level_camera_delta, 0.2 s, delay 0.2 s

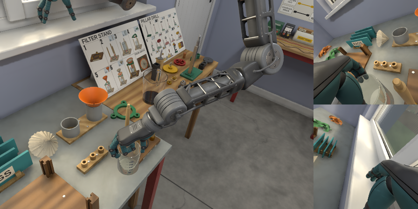R -344 353 915, 0 100 0, -81 0 -58, 96, tips 15 -12 123, 21 106 124, 4 106 125, -13 107 122. L -9 583 470, 2 100 -1, 97 -1 25, 67, tips 15 -2 125, 23 -84 125, 6 -84 125, -10 -42 56. Base. Camera 1489, 9 62 78, 99 -14 0

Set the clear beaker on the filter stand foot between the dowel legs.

R500500500 L499413501500500500486t501489501i499505500m499505499r500499500
